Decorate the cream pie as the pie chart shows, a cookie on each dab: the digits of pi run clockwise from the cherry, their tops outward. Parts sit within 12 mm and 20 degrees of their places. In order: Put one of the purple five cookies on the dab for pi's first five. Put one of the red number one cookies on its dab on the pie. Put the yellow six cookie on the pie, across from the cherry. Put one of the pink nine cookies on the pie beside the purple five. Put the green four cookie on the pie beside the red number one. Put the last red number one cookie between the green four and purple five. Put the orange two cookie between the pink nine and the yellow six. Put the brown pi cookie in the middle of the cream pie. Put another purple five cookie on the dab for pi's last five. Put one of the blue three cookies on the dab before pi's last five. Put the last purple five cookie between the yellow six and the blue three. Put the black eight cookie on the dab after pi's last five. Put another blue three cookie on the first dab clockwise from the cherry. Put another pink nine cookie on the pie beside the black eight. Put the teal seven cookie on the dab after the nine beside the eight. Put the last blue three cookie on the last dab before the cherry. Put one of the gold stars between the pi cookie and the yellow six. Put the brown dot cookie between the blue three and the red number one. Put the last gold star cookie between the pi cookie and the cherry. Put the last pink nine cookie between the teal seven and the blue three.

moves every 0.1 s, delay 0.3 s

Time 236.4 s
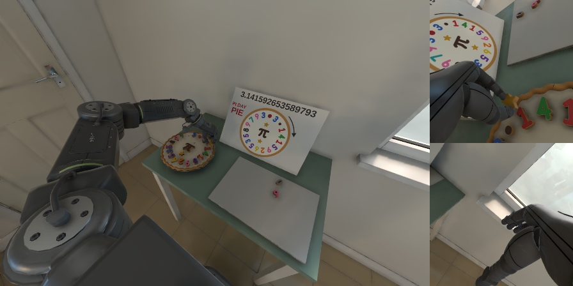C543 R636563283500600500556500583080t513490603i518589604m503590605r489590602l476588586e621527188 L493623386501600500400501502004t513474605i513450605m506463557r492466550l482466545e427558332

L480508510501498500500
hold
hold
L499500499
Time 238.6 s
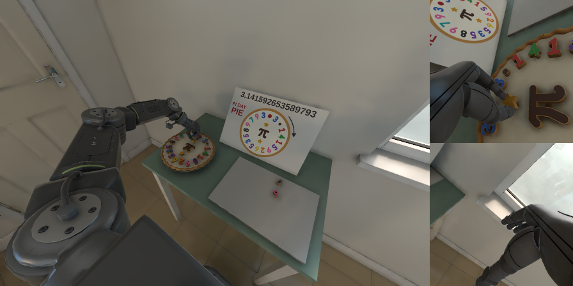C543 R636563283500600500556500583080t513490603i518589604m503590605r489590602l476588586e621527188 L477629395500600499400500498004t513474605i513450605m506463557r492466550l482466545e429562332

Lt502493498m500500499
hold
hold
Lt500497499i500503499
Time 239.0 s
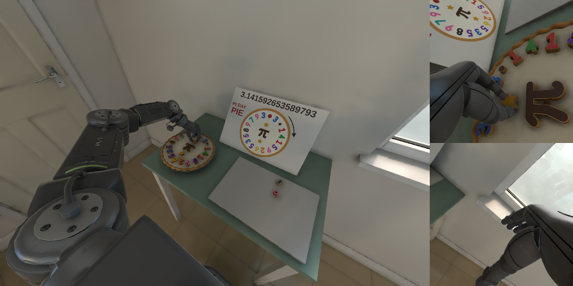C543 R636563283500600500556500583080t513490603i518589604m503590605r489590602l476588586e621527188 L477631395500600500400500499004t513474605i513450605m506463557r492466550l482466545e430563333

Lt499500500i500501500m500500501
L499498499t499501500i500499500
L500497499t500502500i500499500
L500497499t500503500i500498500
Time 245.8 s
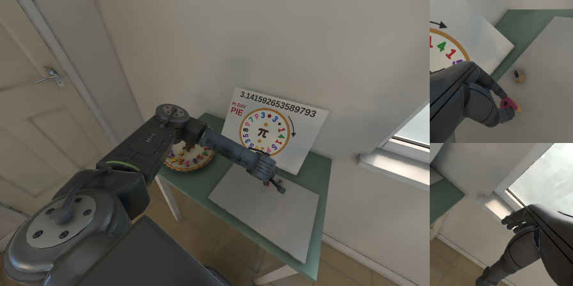C543 R636563283500600500556500583080t513490603i518589604m503590605r489590602l476588586e621527188 L552630338500600500429500429008t513476604i513448606m505463558r492466552l482467547e462562340

L442485547
L442485547t500495499i500505499e451486486
L442487547r500500501l500500501e454486484
L442490548t501493498i501506498e461489484
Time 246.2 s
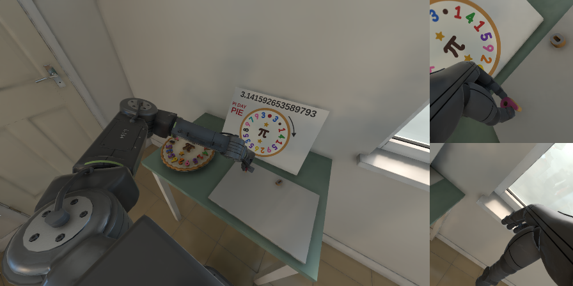C543 R636563283500600500556500583080t513490603i518589604m503590605r489590602l476588586e621527188 L532627355500600500429500429008t513476605i513448606m505463557r492465550l482466546e442557338

L442494548500499500500t501494498e466493484
L442497548t501495499i501505499m500500501e473497486
L441499548t501494499i501506499e478498488
L441499548t501493498i501507498
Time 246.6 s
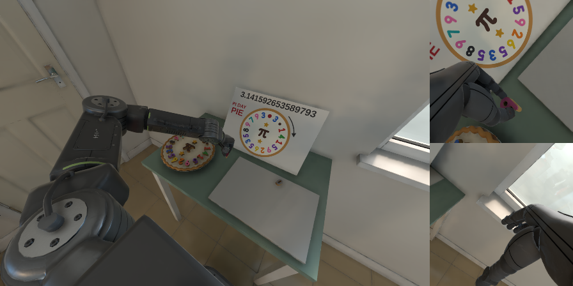C543 R636563283500600500556500583080t513490603i518589604m503590605r489590602l476588586e621527188 L513623371500600500430500429008t513476605i513447606m505463557r492466551l482466546e427553332

L441499548m500500499l500500499
L442499548t500494499i500506498
L444500546501499500500
L448501542t501493499i501507498r500500499
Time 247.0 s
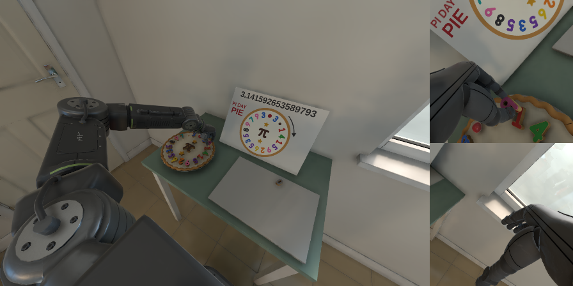C543 R636563283500600500556500583080t513490603i518589604m503590605r489590602l476588586e621527188 L492623388500600500430500428008t513476604i513447606m505463557r492465551l482466546e420553328

L457504534
L469507525
L481508515
Li500506498
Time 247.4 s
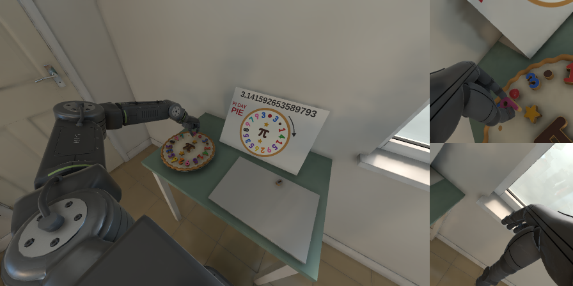C543 R636563283500600500556500583080t513490603i518589604m503590605r489590602l476588586e621527188 L475623403500600500431500428008t513476605i513448606m505463556r492466551l482466546e420555328

hold
hold
hold
hold
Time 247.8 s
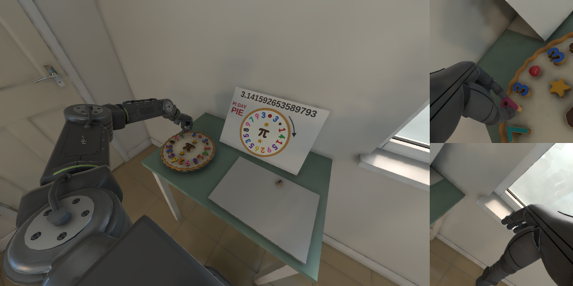C543 R636563283500600500556500583080t513490603i518589604m503590605r489590602l476588586e621527188 L467626410500600500431500428008t513476605i513448606m505463556r492466550l482466545e423557329

hold
L501499498
Lt500493498
L501499498
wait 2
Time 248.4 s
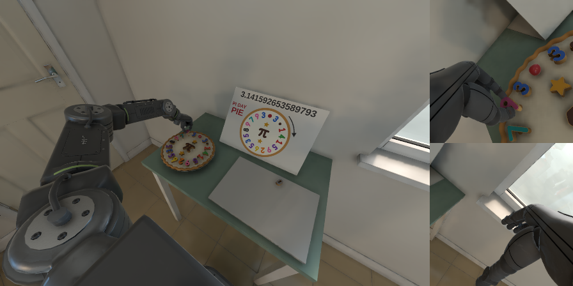C543 R636563283500600500556500583080t513490603i518589604m503590605r489590602l476588586e621527188 L467626410500600500431500428008t513476605i513447605m505463556r492466550l482466545e423557329

L501504499
L501509498500499500500
L501512498
L501511499
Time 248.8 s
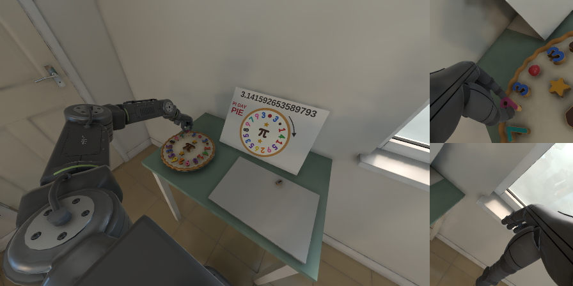C543 R636563283500600500556500583080t513490603i518589604m503590605r489590602l476588586e621527188 L467626409500600500431500428008t513475605i513447605m505463556r492466550l482466545e423557329

L501509499
L500506499
hold
hold
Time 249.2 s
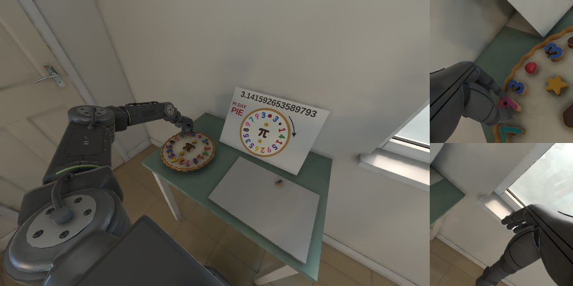C543 R636563283500600500556500583080t513490603i518589604m503590605r489590602l476588586e621527188 L467629409500600500432500427008t513475605i513447605m505463556r492466550l482466545e424559330

hold
Lt501495499i501505499
L500498499t500498500i500502500
Lt500501500i500499500
L500497499t500501500i500499500
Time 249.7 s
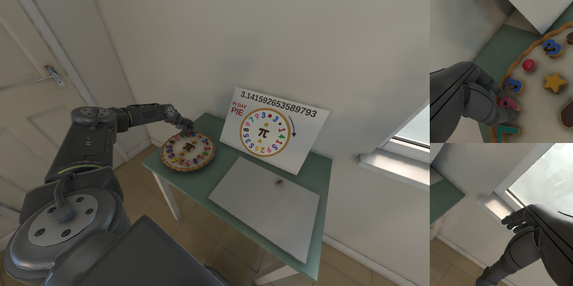C543 R636563283500600500556500583080t513490603i518589604m503590605r489590602l476588586e621527188 L467631409500600500432500427008t513475605i513447605m505463556r492466550l482466545e424559330

L500497498t500502500i500498500
L500496498t500502500i500498500
L500494499t500504500i500496500e501496501
L500490499t500503500m500500502r500500502l500500501e501493502
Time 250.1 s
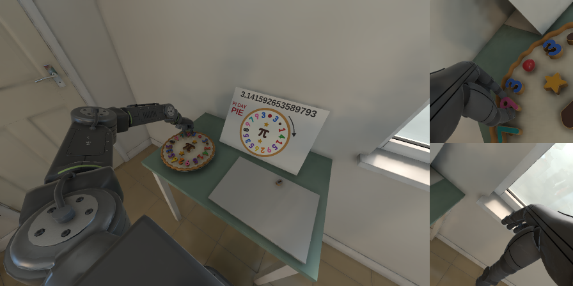C543 R636563283500600500556500583080t513490603i518589604m503590605r489590602l476588586e621527188 L468631409500600500432500427010t513477605i513446606m505463556r492466550l482466545e424559330

L500485499m500499503r500501502
L500483499m500499503r500502503
L500487499m500499503r500501503l500500501
Lr500500503l501501503
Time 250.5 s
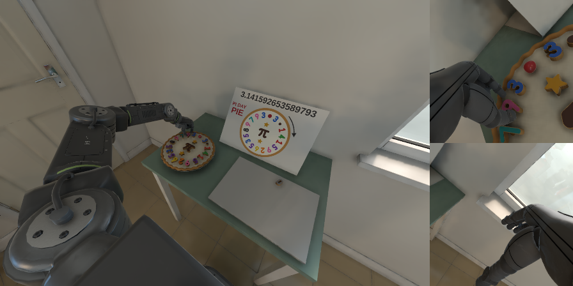C543 R636563283500600500556500583080t513490603i518589604m503590605r489590602l476588586e621527188 L468629409500600500432500427015t513480605i513442606m505463557r492466550l482466546e424558330

L499497499
Lm500500501l501501503
Ll500500501
Ll500500501
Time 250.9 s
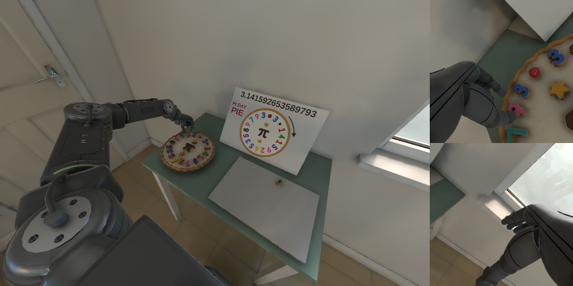C543 R636563283500600500556500583080t513490603i518589604m503590605r489590602l476588586e621527188 L468625409500600500432500427016t513481605i513441606m505462560r492467554l482466547e423556329

L498493498t500504500i500496500m500501501
L495483497t500509500i500490500
L488471496t500514500i500485500
L479461494500501500500t500517500i500483500
L468454492500502500500t500519499i500482499
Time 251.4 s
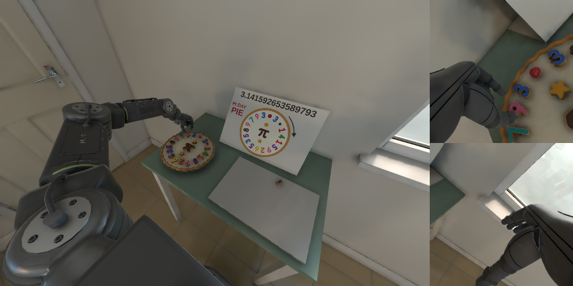C543 R636563283500600500556500583080t513490603i518589604m503590605r489590602l476588586e621527188 L467624409500600500432500427018t512482605i513439606m505463562r492467555l482467550e422556329

L460451490t500517498i500484498
L457454489500502500500
L459458489
L465466491
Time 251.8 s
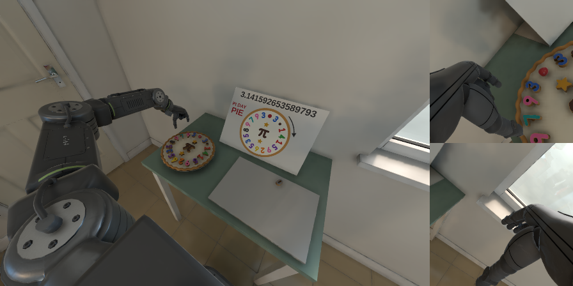C543 R636563283500600500556500583080t513490603i518589604m503590605r489590602l476588586e621527188 L457609407500600501431500428053t512505604i513415605m505463562r492467555l482467550e414552323

L473474493499501500500
L483483495
L491491497
hold
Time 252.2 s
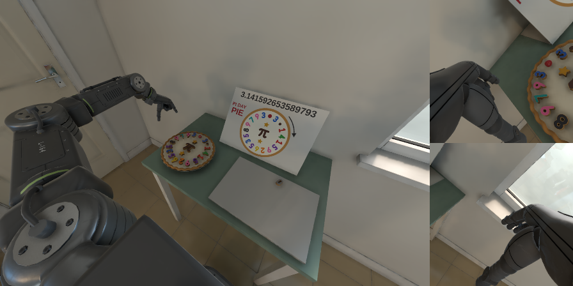C543 R636563283500600500556500583080t513490603i518589604m503590605r489590602l476588586e621527188 L445596404500600501430501429059t512510603i513412604m505463562r492467555l482467550e408551317

hold
hold
hold
hold
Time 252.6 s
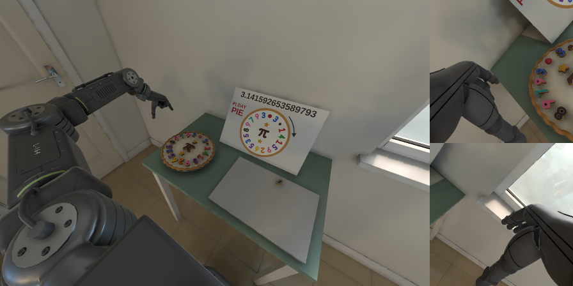C543 R636563283500600500556500583080t513490603i518589604m503590605r489590602l476588586e621527188 L443594404500600500429500429060t512510603i513412604m505463562r492467555l482467550e407551317

hold
hold
hold
hold
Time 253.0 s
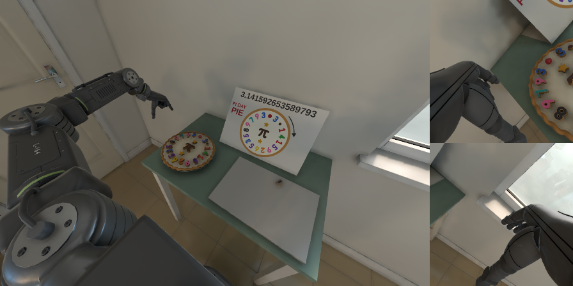C543 R636563283500600500556500583080t513490603i518589604m503590605r489590602l476588586e621527188 L443594404500600500429500429060t512510603i513412604m505463562r492467555l482467550e407551317

hold
hold
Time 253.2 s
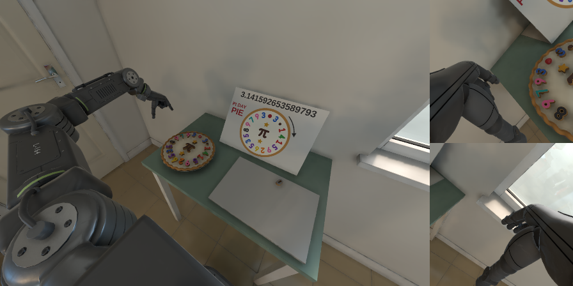C543 R636563283500600500556500583080t513490603i518589604m503590605r489590602l476588586e621527188 L443594404500600500429500429060t512510603i513412604m505463562r492467555l482467550e407551317

hold
hold
hold
hold
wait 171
done
